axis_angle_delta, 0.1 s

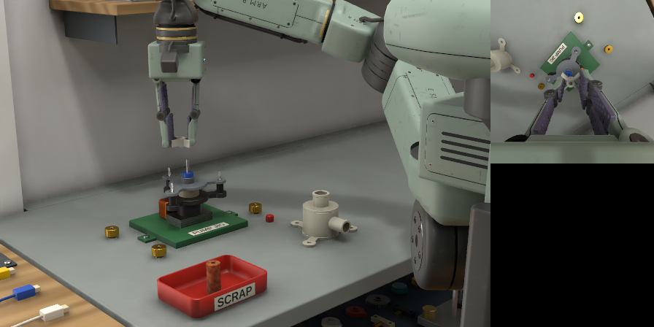R 753 13 164, 0 0 -100, 71 70 0, 25. Camera -213 703 444, 73 -63 -27, -65 -76 -1

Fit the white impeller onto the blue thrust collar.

position: 0.0 -1.0 -1.5; rotation: -0.92 0.30 0.25 0.4; gripper: 1.7
